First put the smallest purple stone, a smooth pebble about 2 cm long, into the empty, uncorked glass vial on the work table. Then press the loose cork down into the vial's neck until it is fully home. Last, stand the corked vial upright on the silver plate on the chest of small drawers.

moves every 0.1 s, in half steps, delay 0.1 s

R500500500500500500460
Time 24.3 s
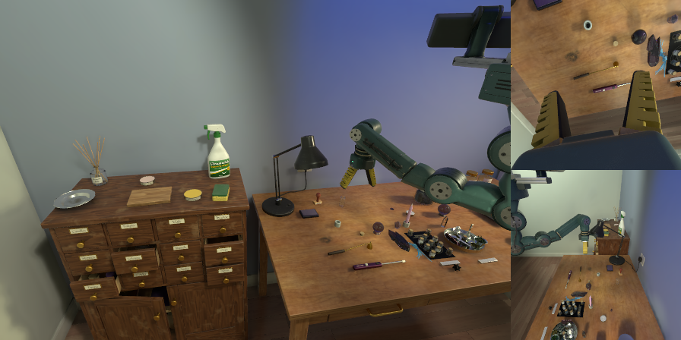C526 R598629479500600500599500517092e634594417

R511502508500496500460
R527504521500490500460
R546506539500482500460
R562506552500476500460
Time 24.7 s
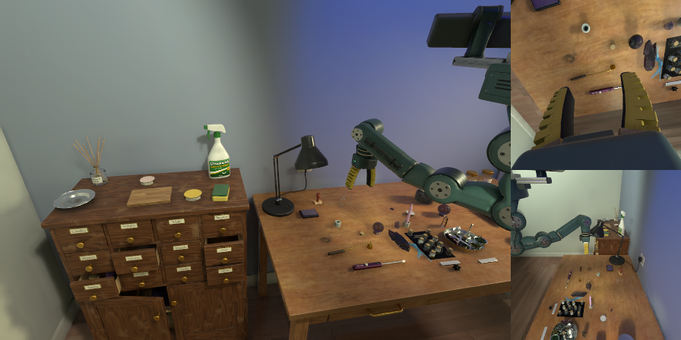C526 R602630482500600500598500522064e635594418

R573508558500472500464
R576508561500470500500
R576508563502470498500
R576508563502472498500
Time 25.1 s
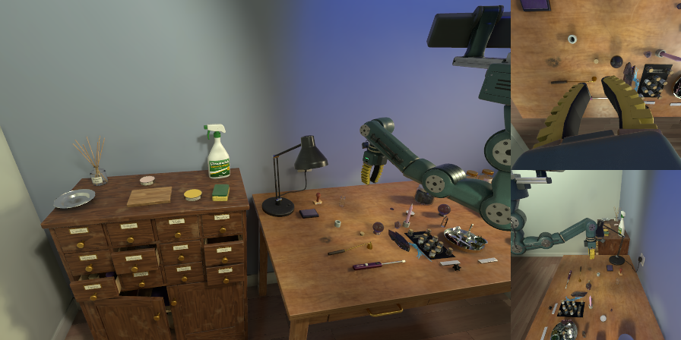C526 R620632497500600500589501545022e638594427

R576510561500472498500
R578510563500470500500
R576510563502470500500
R576508563502470498500
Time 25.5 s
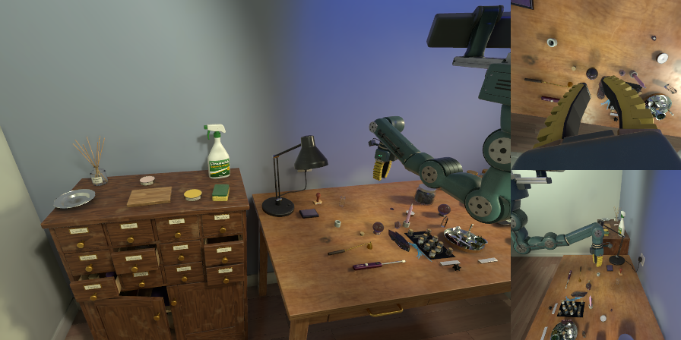C526 R637634510499600499577501564022e642592438

R576508563502470498500
R578508563502472498500
R576510561502472498500
R576508563502470500500
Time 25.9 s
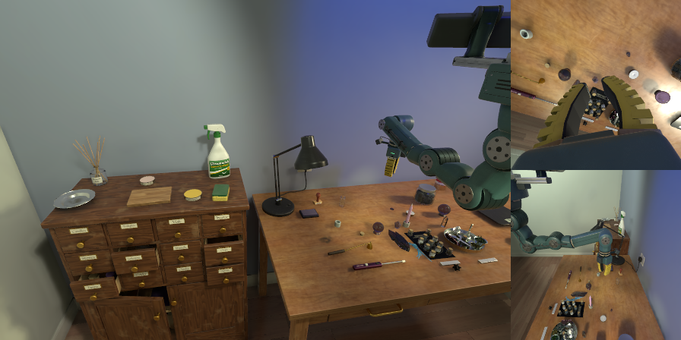C526 R654636524500600499561501579022e648587450

R572508562502470500500
R569508559502474498500
R557506547502478498500
R541502534502484498500
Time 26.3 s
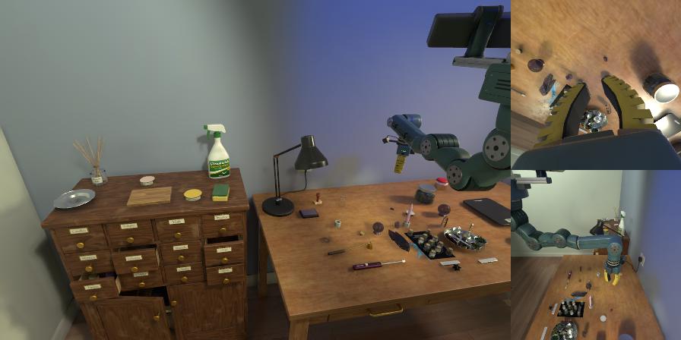C526 R669638536499600499544501590022e654579463

R521502520502492498500
R506502509
hold
hold
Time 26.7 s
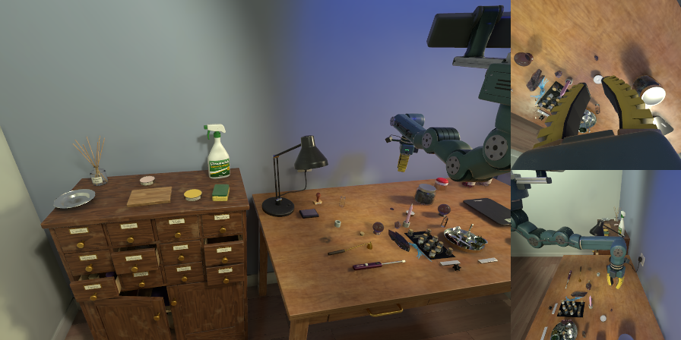C526 R672638538500600500540500592022e655577465

hold
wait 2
R500506500
R500518500e500542500
R500530500e500556500
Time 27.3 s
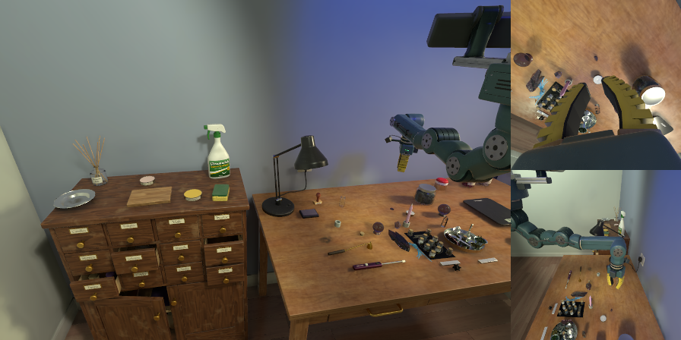C526 R672639539500600500540500591022e655581465

R500540498e500548500
R500544500e500542500
R500552500e500544500
R500550500e500544502
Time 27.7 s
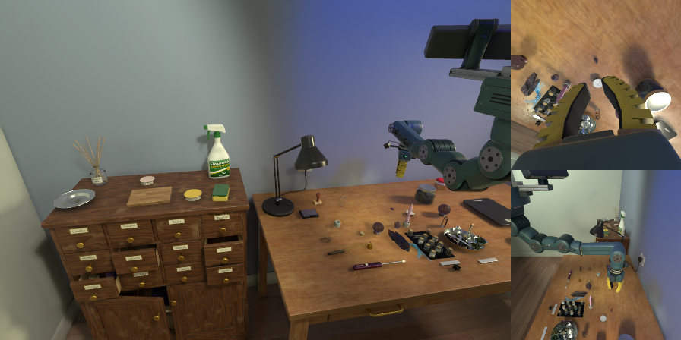C526 R672647538500600500540500591022e655589465

R500546500e500546500
R500544500e500544500
R500542500e500542500
R500540502e500542500
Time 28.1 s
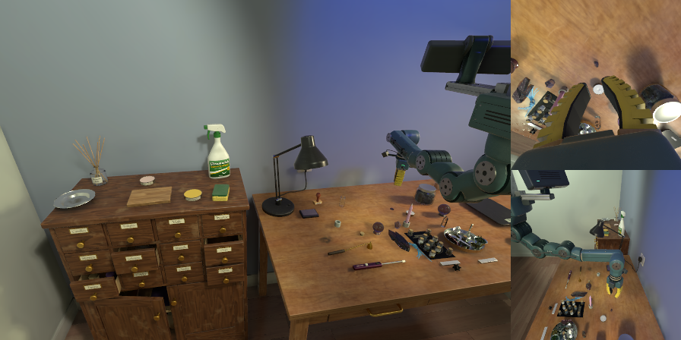C526 R672659538500600500540500591022e655601465

R500542500e500542500
R500538500e500540500
R500540500e500542500
R500542500e500542500
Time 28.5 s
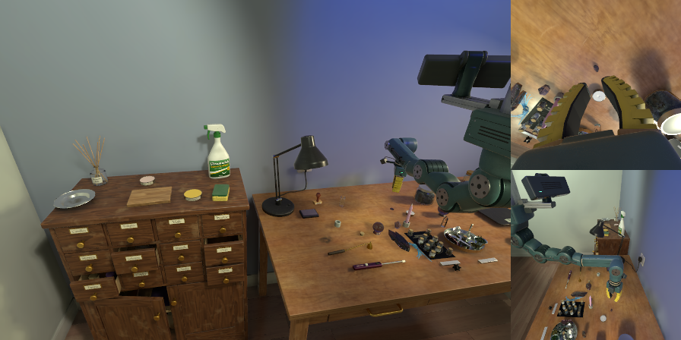C526 R672668539500600500540500591022e655610465

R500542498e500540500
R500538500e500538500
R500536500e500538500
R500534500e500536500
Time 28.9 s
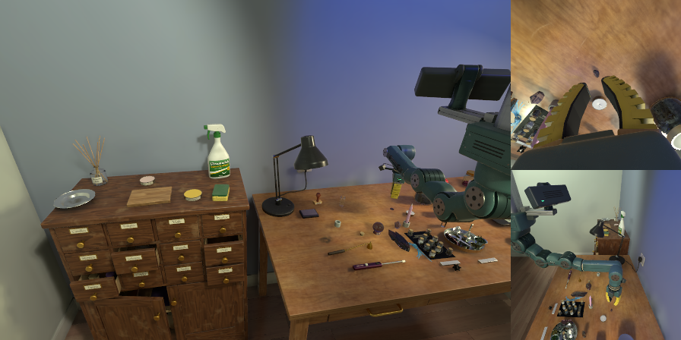C526 R672676538500600500540500591022e655617465

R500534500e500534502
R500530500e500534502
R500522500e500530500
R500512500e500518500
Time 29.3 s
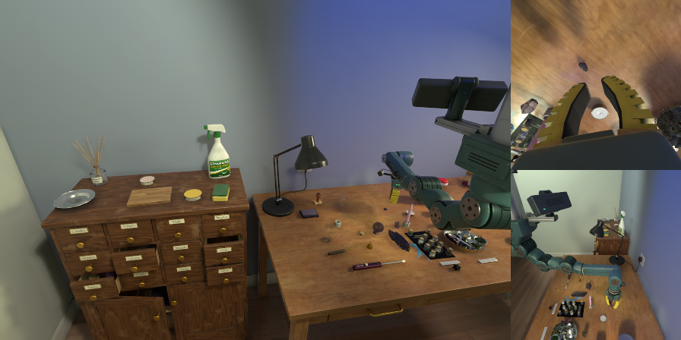C526 R672684538500600500540500591022e655626465

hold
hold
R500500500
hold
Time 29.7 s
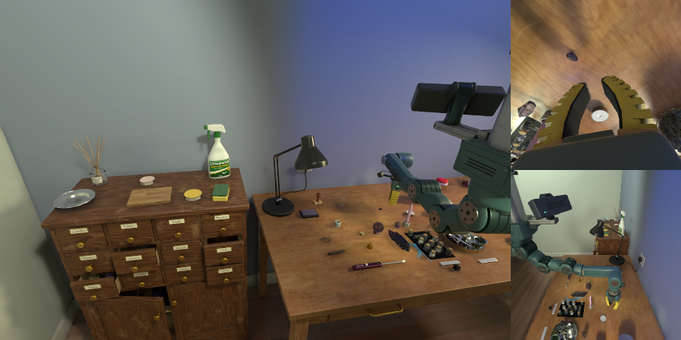C526 R672685538500600500540500591022e655627465

hold
R486500498500494500500
R468500496500488500500
R448500495500484500500
R438500493498480500500
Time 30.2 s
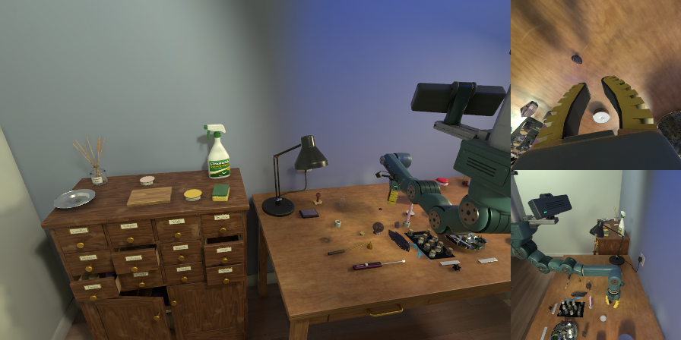C526 R668685538500600500535500594022e652629464

R444500494498482500500
R460500497500488500500
R478498498500492500500
hold
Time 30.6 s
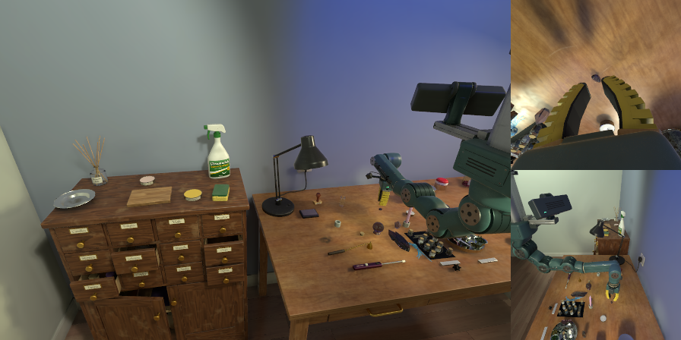C526 R657684537501600500524500597022e648630463

R500502500500500502500
hold
hold
R500504500500490500500
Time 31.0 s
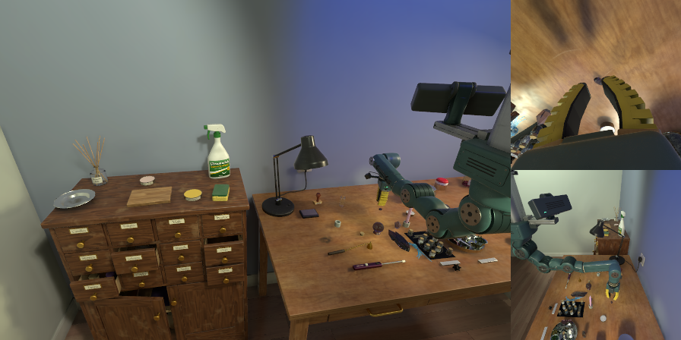C526 R656684537500600500523500597022e648630463

R500510498500478500500
R501514496500472500500
R500516498500468500500
R500516498500466500500
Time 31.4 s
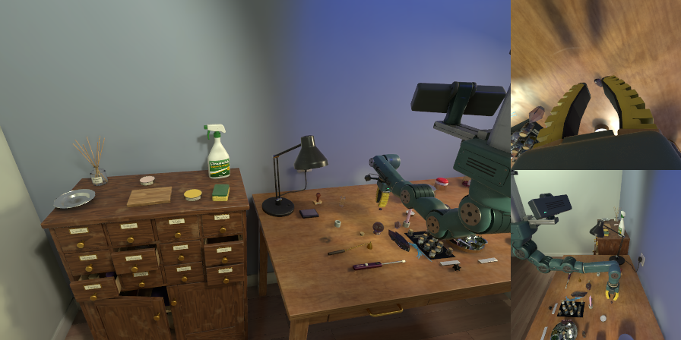C526 R656687536500600499506501600022e648631462

R500516498500466500500
R500520498500472500500
R500526498500480500500
R498526498500488500500
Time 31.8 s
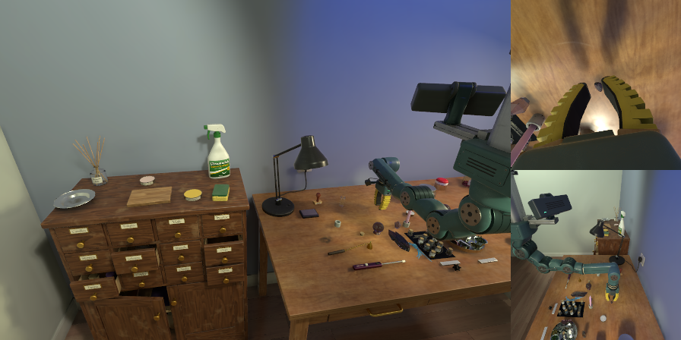C526 R657690536500600499485501599022e648632462

R498522498
R500514500
hold
hold
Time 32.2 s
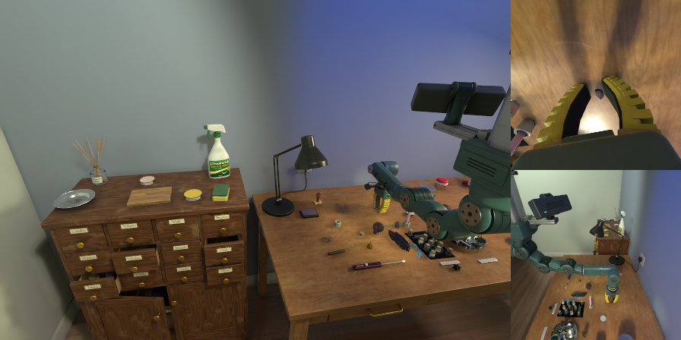C526 R656694536500600499479501598022e648634462

R500504500500500500490
R500504500500500500490
R502504500500500500485
hold
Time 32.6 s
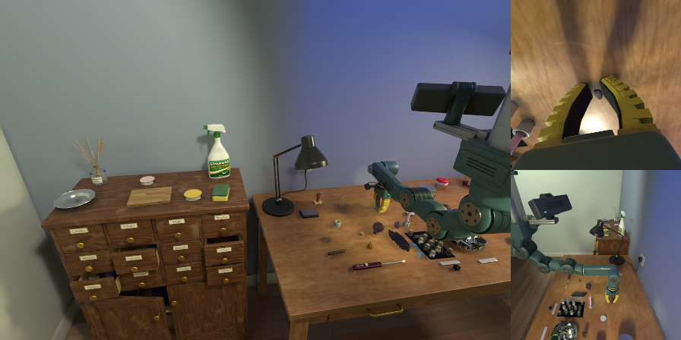C526 R656695536500600500479500598014e648634462

hold
hold
R501504496
hold
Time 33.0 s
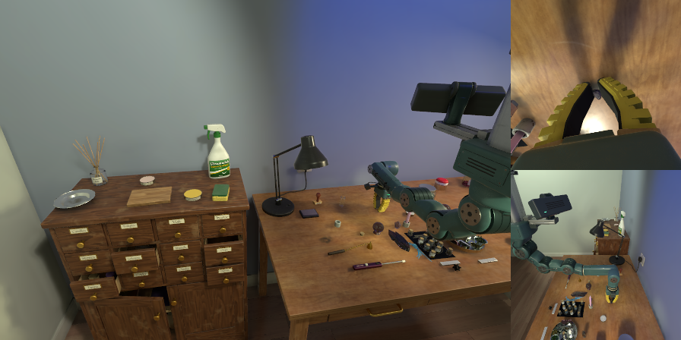C526 R656694536500600500479500598009e648634462

hold
R500500498500500500500
hold
hold
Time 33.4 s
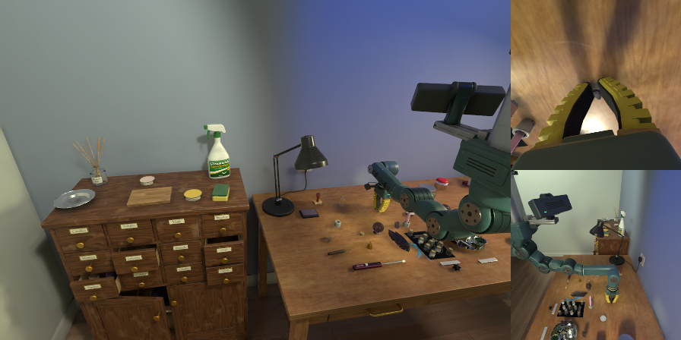C526 R656694536500600500479500598009e648634461

hold
hold
R500500500
R500496500
R500490500
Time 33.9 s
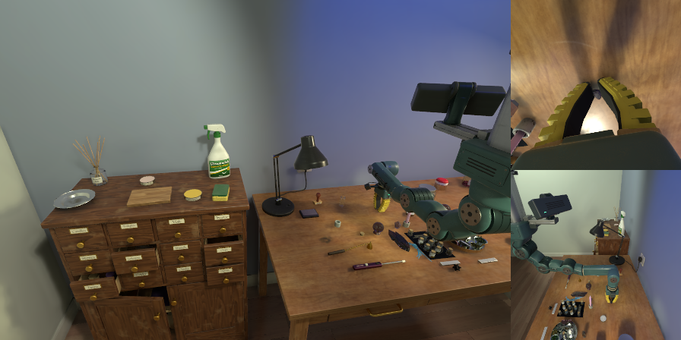C526 R656694536500600500479500598009e648634461

R498482502500502502500
R491470503502508511500
R485458505505516519500
R475456506506522525500
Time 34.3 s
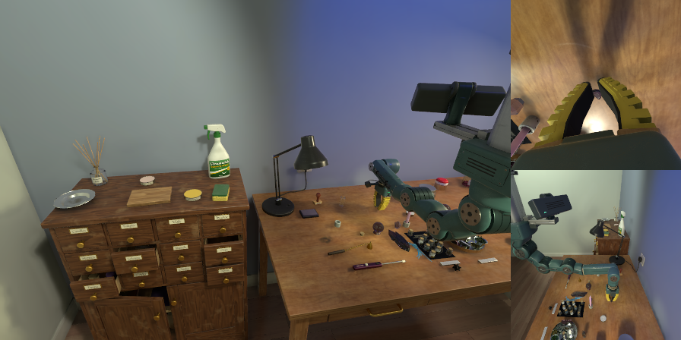C526 R655690536497600501482499598009e648633461

R462460509505524529500
R453464510505522529500
R452468510505522529500
R450474509505524529500
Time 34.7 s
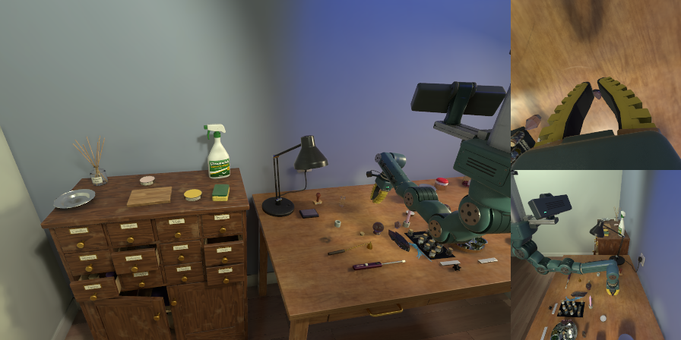C526 R648681538477597507500493600009e650632459

R449476511505524527500
R447478513507522528500
R445480512507522530500
R445484512505524529500
